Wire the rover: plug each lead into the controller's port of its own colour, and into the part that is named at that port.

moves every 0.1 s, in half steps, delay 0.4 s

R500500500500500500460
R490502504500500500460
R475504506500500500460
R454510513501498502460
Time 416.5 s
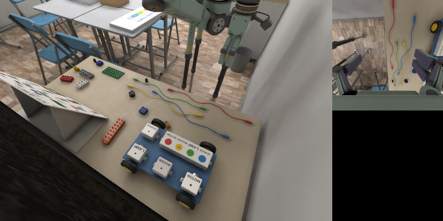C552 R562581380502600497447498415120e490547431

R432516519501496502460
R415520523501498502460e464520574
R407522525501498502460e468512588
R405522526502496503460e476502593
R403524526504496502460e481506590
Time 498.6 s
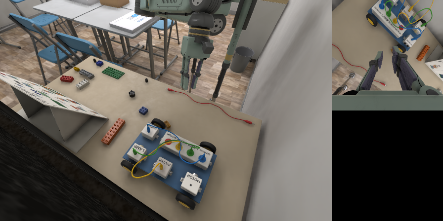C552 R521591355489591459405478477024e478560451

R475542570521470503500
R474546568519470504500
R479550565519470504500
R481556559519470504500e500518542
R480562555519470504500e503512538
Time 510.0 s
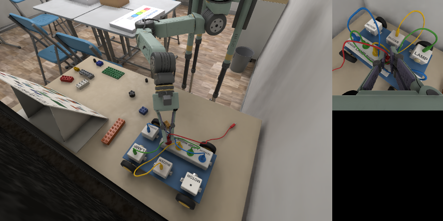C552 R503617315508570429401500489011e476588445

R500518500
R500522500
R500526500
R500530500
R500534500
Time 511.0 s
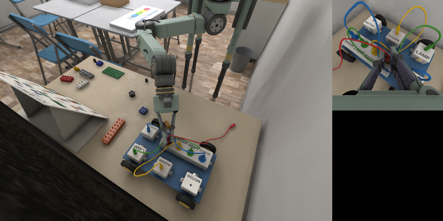C552 R503619315507570429400500490011e476589444

R500516500
R500508500
R500500500
R500498500
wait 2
R500498500500500500513
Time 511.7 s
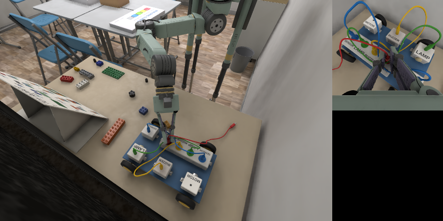C552 R503619315507571430401500490011e476589444

hold
hold
hold
hold
hold
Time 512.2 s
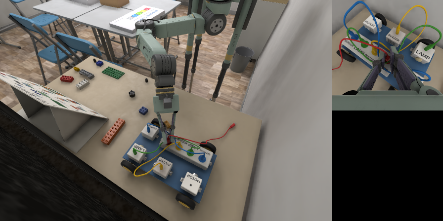C552 R503619315507572431400500490014e476588444

R499498503
R500492507
R499476513502502499500
R500460519503504498500
R507442522510510496500
R517428523515518493500
R533422522516522492500
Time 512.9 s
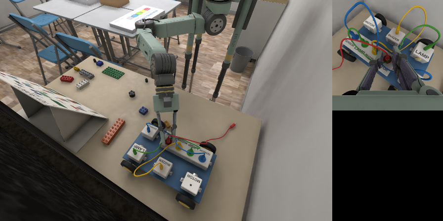C552 R503618315507572431400500490024e476588444

R548428524518524491500
R562438527520526490500
R575452529521526489500
R585468530521528489500
R591482528521528492500
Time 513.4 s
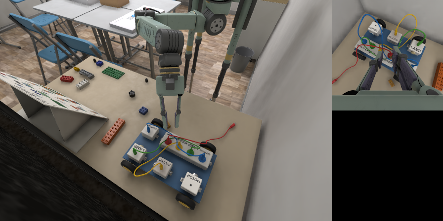C552 R507602321502578437400505503024e477574443

R594496529521526492500
R594508529521526489500
R590518526521526489500e533496444
R590528526520526490500e532516435
R589540525520528490500e533516439
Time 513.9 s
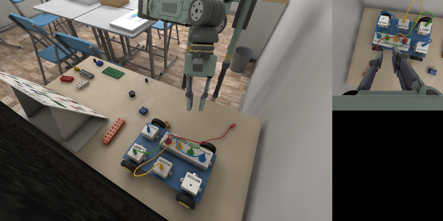C552 R527590329496588453405511530024e485557433

R583548523521528489500
R575556522521526489500
R571566519520526490500
R563572517519526488500
R556576517519526488500
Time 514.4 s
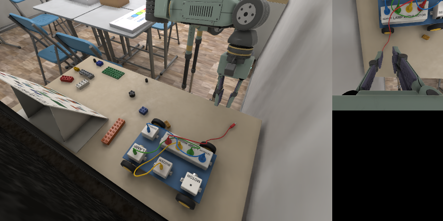C552 R553596337495596472417512555024e495555418

R546582514520526490500
R535582511518524491500
R524570508515520490500
R515552505510516494500
R508530502505510497500
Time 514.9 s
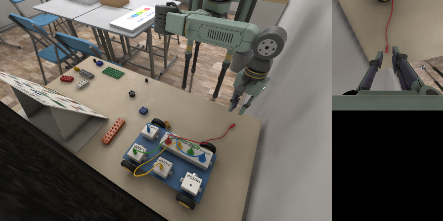C552 R571614342500600492435506576024e503561406

hold
hold
hold
R500500500
R500502500500498500500
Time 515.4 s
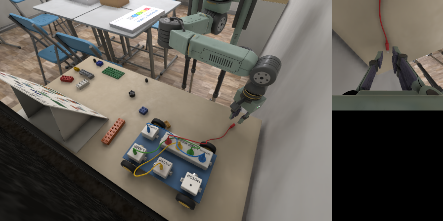C552 R577631344506600503449500586024e505570401

R496510498502496499500
R491520494502492499500
R489532490500488500500
R488542489500484500500
R488542489500486500500
R490534492
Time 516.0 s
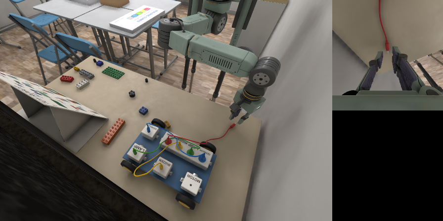C552 R577632344506600504448500585024e505571401

R496524498500498500500
R497514499
R499506498
hold
R499506498499500498485
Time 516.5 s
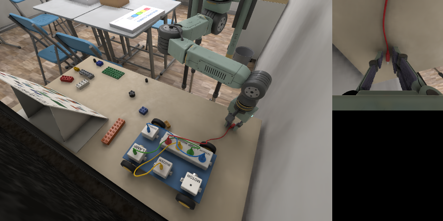C552 R574642341506600505439500579024e505576400

hold
hold
hold
hold
hold
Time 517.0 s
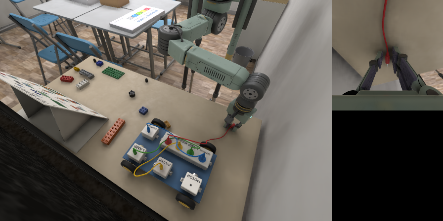C552 R574643341506600505439500579022e505577400

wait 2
R502494499498498501500
R501480497497498502500
R498452497493498507500e500472504
R495424496489498509500e503458505
R492404491487496513500
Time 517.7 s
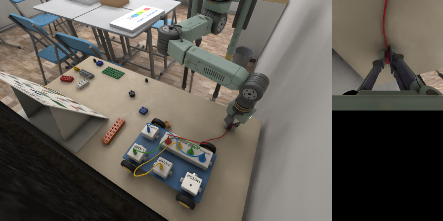C552 R574643341506600505438500579011e505577400

R486396485486496516500
R483392480485494517500
R479394473485494514500
R473400468485496514500
R467404459485496517500
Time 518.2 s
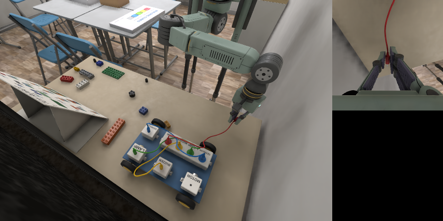C552 R572625339497600495436502577011e506567401

R460412452485496517500
R453420444486496516500
R446430437485494514500e515492493
R441440428483494515500e510508486
R435458423485496517500e511506488
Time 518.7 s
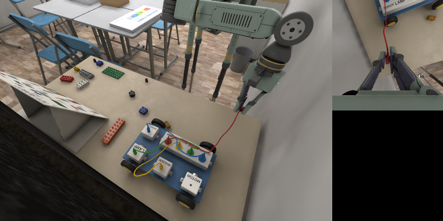C552 R565596330483597481432503573011e510550404

R433474419483496518500e513502490
R429490417482494516500e507512489
R428506415483494515500e502534480
R429524417482496516500e498542478
R437542422482496516500
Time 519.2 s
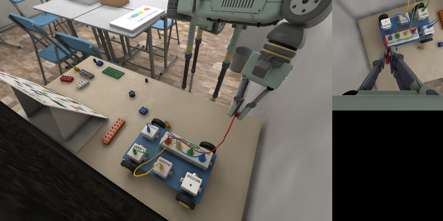C552 R549580311471590467429503570011e515547403

R440556427482494516500
R444570433482494516500
R452582443483494515500
R460590452483494515500
R471586464485496514500
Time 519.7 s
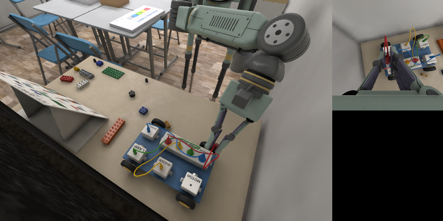C552 R530585289460579453425502566011e516554398

R480578475489496512500
R490558485491496508500
R496534493493498504500
R498516497
hold
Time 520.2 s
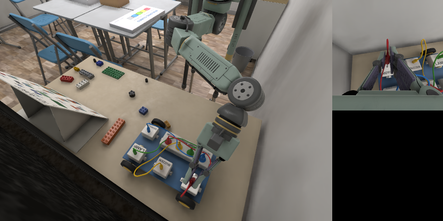C552 R519606276452565441422500563011e513566396

hold
hold
R504510502
R505520504
R502522503
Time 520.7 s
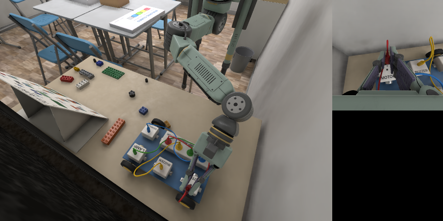C552 R518613274451562438421500562011e512571395

R501518502
R501512502
R502510503
R502506503502500499500
R505502504503500498500
R507500507507500496500
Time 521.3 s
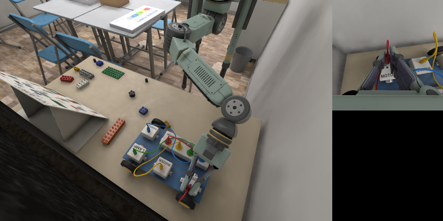C552 R518617275451562438421500562011e512573395

R511498510507500493500
R512500511509500492497
R512500511512500493500
R508502509510498494500
R507504507506500494490
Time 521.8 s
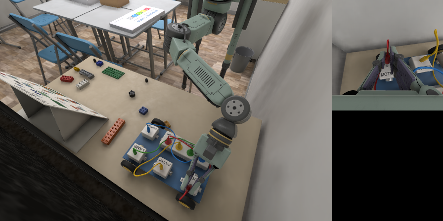C552 R519617276452563439422500562011e512573395

R505508504
R504510502
hold
R503510501
hold
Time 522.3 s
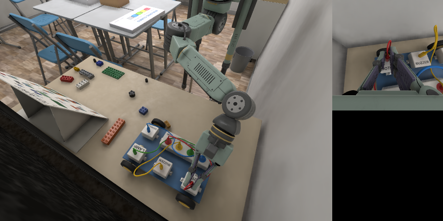C552 R521616278456570444421500562011e512572395

hold
R503512501
R503516501
R503520501
R503524501
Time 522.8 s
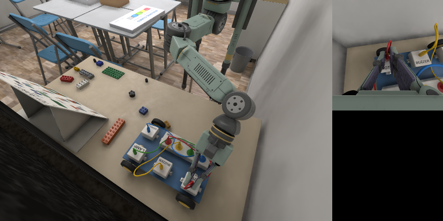C552 R521617278456570444422500562010e512572395

R502528499
R502532499
R502534499
R503532501
R502534499
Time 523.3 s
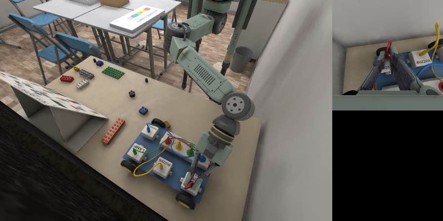C552 R521618278455569443422500562010e512573395

hold
hold
R502526499
R502516499
R502508499
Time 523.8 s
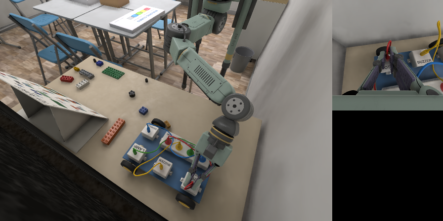C552 R521619278455569443422500562010e512574395

R503500501
hold
hold
R503498501502498499513
hold
hold
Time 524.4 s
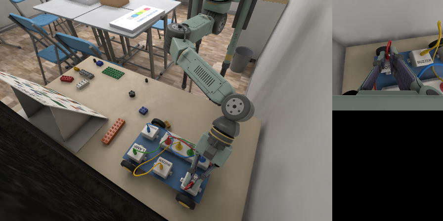C552 R521619278456570444422500562010e512573395

hold
hold
hold
R501498502
R503494505
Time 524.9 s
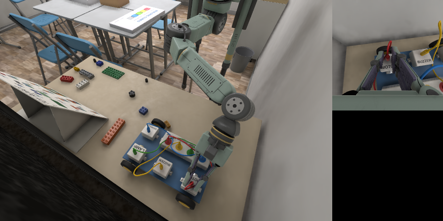C552 R521619278456571444421500561023e512573395

R507484512500502500500
R513472518
R518462524500506500540
R522454528502510499540
R526450533503514498540
R526450533503516498540
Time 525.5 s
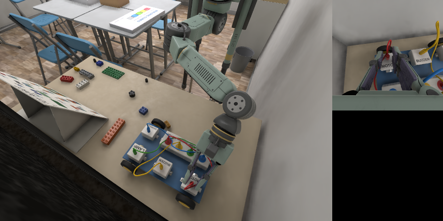C552 R522617279456571444422500562023e511572396

R527450535502516496534
R527450535502516496500
R527452535503516498500
R528456534503514498500
R522464528502512499500
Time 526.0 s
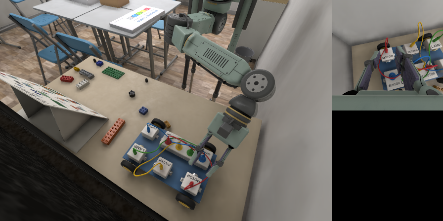C552 R528605288452572450428500569045e513564397

R514474519502510499500
R509484511
hold
hold
R500502500
